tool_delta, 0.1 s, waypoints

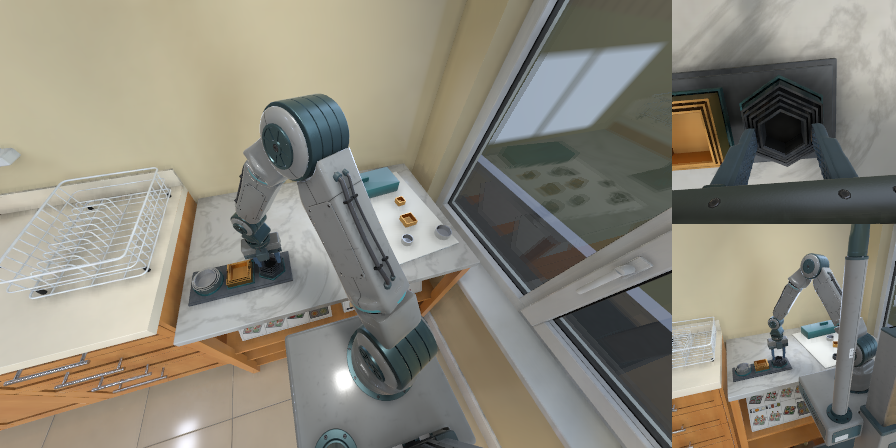R -228 668 387, 0 100 1, 96 -1 27, 52. Base. Head -15 51. Camera 736, 0 77 64, 100 0 0

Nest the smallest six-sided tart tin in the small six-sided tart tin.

R499503490500500500500 B500500500 E504498
